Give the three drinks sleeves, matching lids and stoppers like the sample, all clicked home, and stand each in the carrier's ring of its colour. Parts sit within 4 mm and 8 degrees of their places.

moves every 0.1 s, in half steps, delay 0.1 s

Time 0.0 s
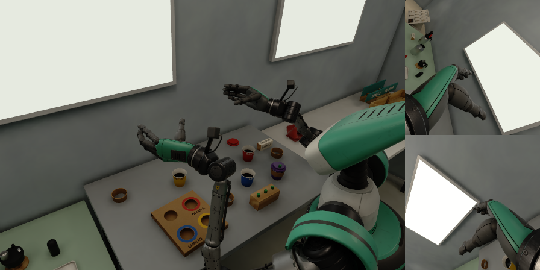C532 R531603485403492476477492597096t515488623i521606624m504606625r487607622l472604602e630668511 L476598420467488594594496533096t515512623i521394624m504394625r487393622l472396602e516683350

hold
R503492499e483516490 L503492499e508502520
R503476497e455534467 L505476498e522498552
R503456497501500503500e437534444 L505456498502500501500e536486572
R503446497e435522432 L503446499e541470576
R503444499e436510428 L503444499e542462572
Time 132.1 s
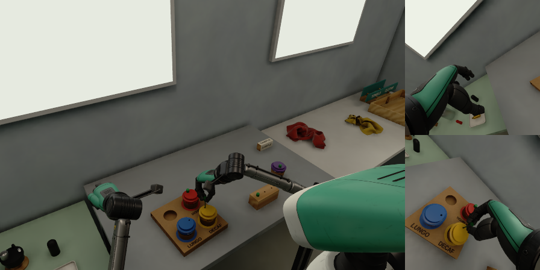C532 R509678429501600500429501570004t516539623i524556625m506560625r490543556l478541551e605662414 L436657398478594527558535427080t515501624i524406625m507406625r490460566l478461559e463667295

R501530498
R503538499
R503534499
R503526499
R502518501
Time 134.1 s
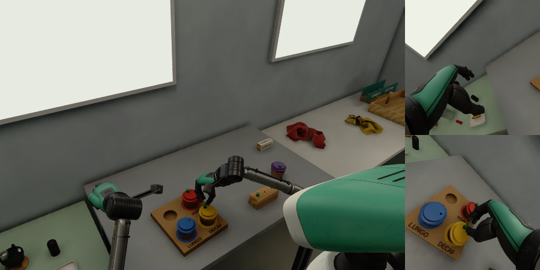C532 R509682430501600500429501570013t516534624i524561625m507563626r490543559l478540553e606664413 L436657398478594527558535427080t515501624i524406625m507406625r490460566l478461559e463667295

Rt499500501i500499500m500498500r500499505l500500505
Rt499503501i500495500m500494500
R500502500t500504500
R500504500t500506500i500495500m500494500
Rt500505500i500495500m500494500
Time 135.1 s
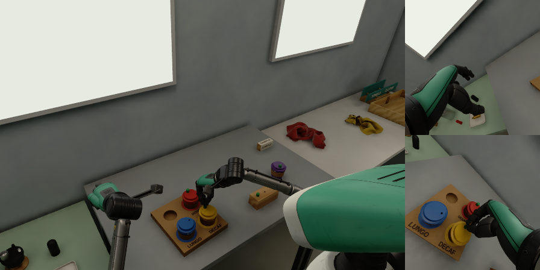C532 R509683430501600500429501570000t515541625i524552626m507551626r490540566l478539560e606664413 L436657398478594527558535427080t515501624i524406625m507406625r490460566l478461559e463667295

R500508500t500505498i500497499m500497499r500500497
R497518501t500503499i500498499m500498499r500500497l501500497
R494528504499500497500i500498499m500498499r500500497
R494534504498500495500t501505498r500501498l500501498
R495540502496500494500t501509497i499497499m500496499r500501498
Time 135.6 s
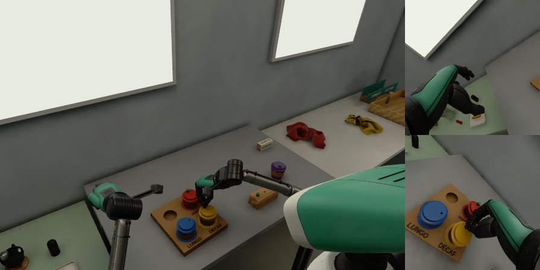C532 R508685431500600500429500570000t515541624i524550625m506549624r490540562l479539556e606665412 L437657398478594528558535427080t515501624i524406625m507406625r490460566l478461559e463667295

R497548503t501511497i499496499r500501498l500501498e503506497
R499556502494500494500t501512497m500495499r500501498
R502558501t501513496r500501497l500501498
R505558498
hold
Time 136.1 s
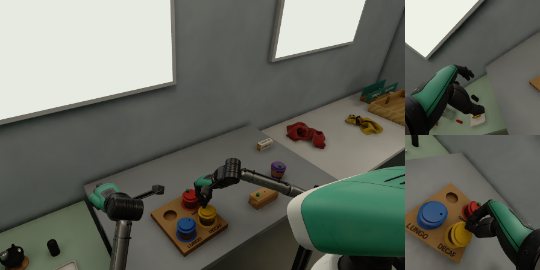C532 R508685431502600499429502570000t515541624i524550625m506549624r490542559l479541553e605664413 L437656397478593528558536427080t515501624i524406625m507406625r490460566l478461559e463667295

Rr499501498l500501499
hold
hold
hold
hold
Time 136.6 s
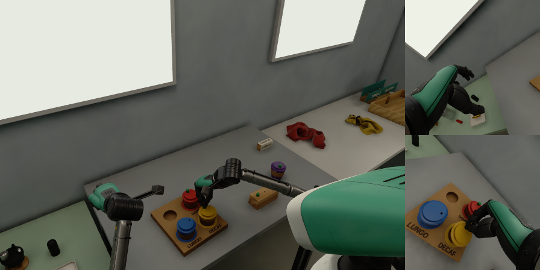C532 R508685431502600498429503570000t515541625i524549625m507549624r490543556l478542551e605664413 L437656397478593528558536427080t515501624i524406625m507406625r490460566l478461559e463667295

hold
hold
hold
hold
hold
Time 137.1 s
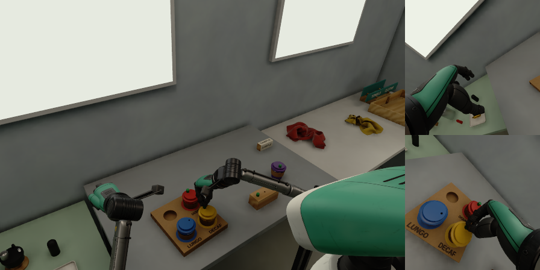C532 R508685431502600498429503570000t515541625i524549625m507549624r490543556l478542551e605664413 L437656397478593528558536427080t515501624i524406625m507406625r490460566l478461559e463667295

hold
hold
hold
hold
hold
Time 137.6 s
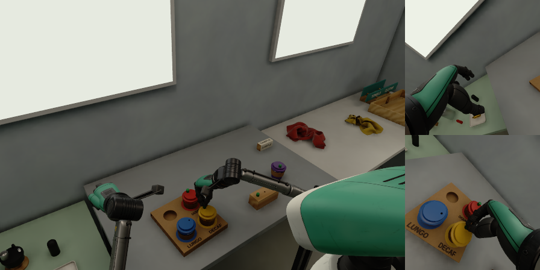C532 R508685431502600498429503570000t515541624i524549625m507549624r490543556l478542551e605664413 L437656397478593528558536427080t515501624i524406625m507406625r490460566l478461559e463667295

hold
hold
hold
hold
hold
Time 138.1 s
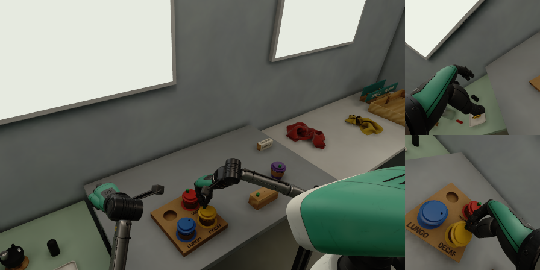C532 R508685431502600498429503570000t515541624i524549625m507549624r490543556l478542551e605664413 L437656397478593528558536427080t515501624i524406625m507406625r490460566l478461559e463667295

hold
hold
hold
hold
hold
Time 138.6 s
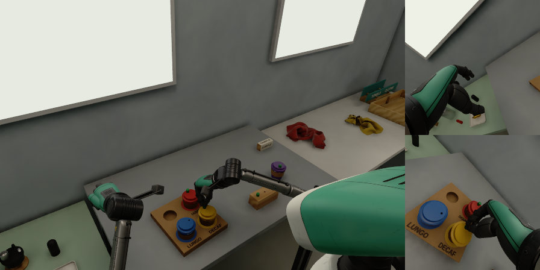C532 R508685431502600498429503570000t515541624i524549625m507549624r490543556l478542551e605664413 L437656397478593528558536427080t515501624i524406625m507406625r490460566l478461559e463667295

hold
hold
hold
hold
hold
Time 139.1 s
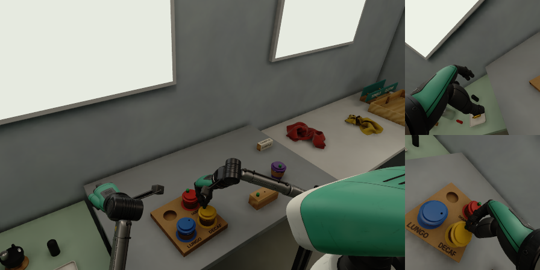C532 R508685431502600498429503570000t515541624i524549625m507549624r490543556l478542551e605664413 L437656397478593528558536427080t515501624i524406625m507406625r490460566l478461559e463667295

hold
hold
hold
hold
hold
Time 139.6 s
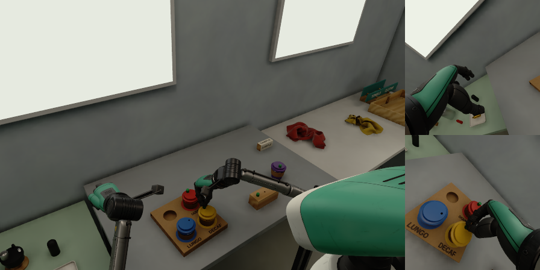C532 R508685431502600498429503570000t515541624i524549625m507549624r490543556l478542551e605664413 L437656397478593528558536427080t515501624i524406625m507406625r490460566l478461559e463667295

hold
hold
R502528501499500497500t501512496m499496499
R503500499500500500500t500503498i500505500m500504501r500499502l501499501
R502488501501500503500t500487500i502517501m500518502r500498507l501498505
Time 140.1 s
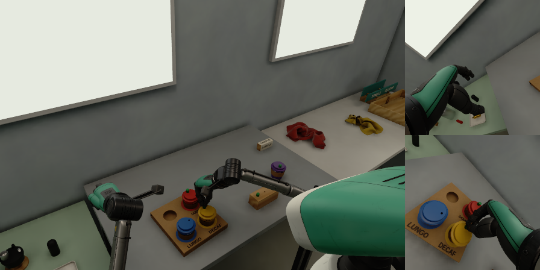C532 R508685431503600498429503570000t515542624i524550625m506548624r490543556l478542551e605664413 L437656397478593528558536427080t515501624i524406625m507406625r490460566l478461559e463667295

R506480502504500506500t500477500i501521501m501523501r500499506l501498507
R527470508512496515500t499478501i500520500m500521500r500499504l501498505
R552468514518492521500i498511499r500500502l500499503
R580480526520488520500r500500502
R594492535518486515500t500498500r500500502l500500502
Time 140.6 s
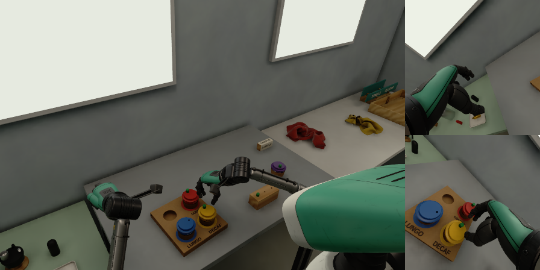C532 R513680433493600506427491568038t515520624i524574625m507574625r490540563l479539558e614664413 L436657398478594528558535427080t515501624i524406625m507406625r490460566l478461559e463667295

R598498539513484507500r500500502
R598500541507482498500e619454489
R598504541505482493500
R600506542503484491500
R598508541494484487500
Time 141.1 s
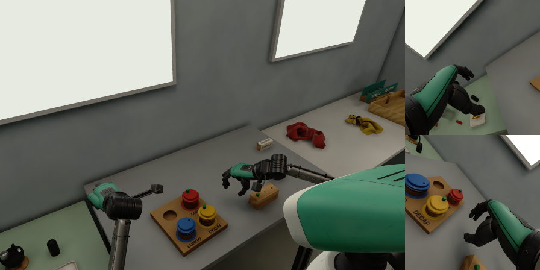C532 R538678443487598516419480555042t515519624i523575625m506575625r490541566l478539560e646656410 L437657398478594528558535427080t515501624i524406625m507406625r490460566l478461559e463667295

R593510542486486485500
R580516539479488482500
R561520530476490483500
R534514518483494490500
hold
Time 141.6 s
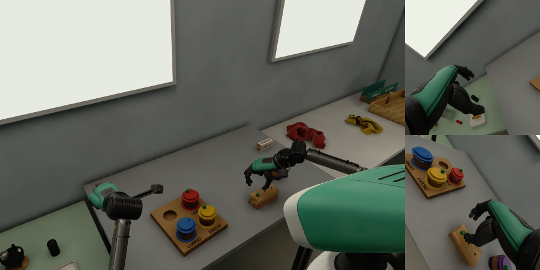C532 R560682452498600503411497545042t515518624i523575625m506575625r490541566l478539560e659645406 L437657398478594528558535427080t515501624i524406625m507406625r490460566l478461559e463667295

hold
hold
R501500498
hold
hold
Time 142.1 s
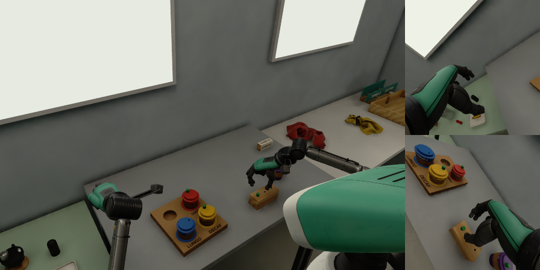C532 R562682452500600500411500545042t515518624i523575625m506575625r490541566l478539560e659645406 L437657398478594528558535427080t515501624i524406625m507406625r490460566l478461559e463667295

hold
hold
hold
R499524502t500504500i500498500m500497500
R498548506t500509500i500492500m500492500
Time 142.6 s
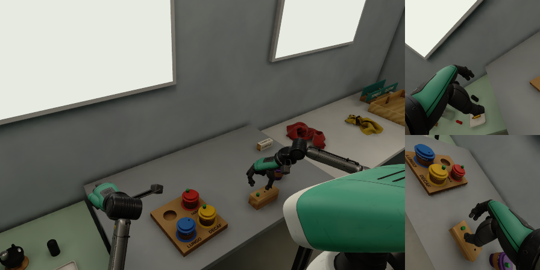C532 R562682452500600500411500545042t515518624i523575625m506575625r490541566l478539560e659645406 L437657398478594528558535427080t515501624i524406625m507406625r490460566l478461559e463667295

R498556506t500502500i500500501m500500501
R499546504t501506499i500498500m500498500r500500499l501500498
R498534499t500503500i500497500m500496500r500500501l501500500
R499522497t500504500i500494500
Rt500503500m500495500
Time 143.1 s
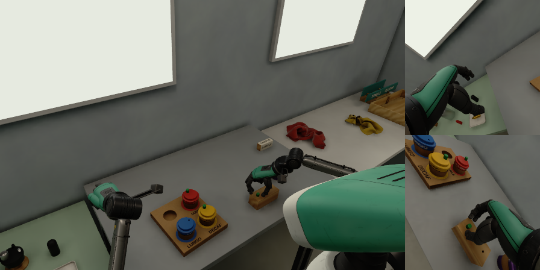C532 R561694453500600499411500545029t515526624i523570625m506570625r490541565l479539559e658648406 L437657398478594527558535427080t515501624i524406625m507406625r490460566l478461559e463667295

R503508499t500501500i500499500m500499500
Rt501506499i500497499m500498499r500500498l500500498
Rt501509498i500495499m500496499r500500497
Rl501500497
Rr500500497
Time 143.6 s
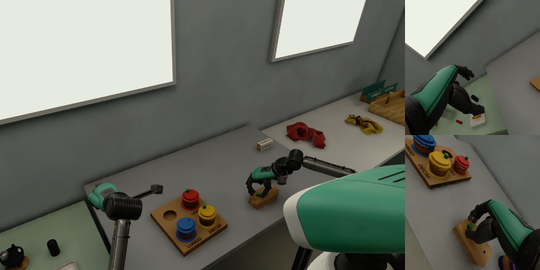C532 R561694453500600500411500545020t515530624i523566625m506564625r490541565l479539559e659648405 L437657398478594528558535427080t515501624i524406625m507406625r490460566l478461559e463667295

R502502501t500504499i500497499m500498499r500500497l501500497
R502496501
Rt500504499m500499500r500500497l500500498
Ri500499500l500500498
Rr500501497l500500498
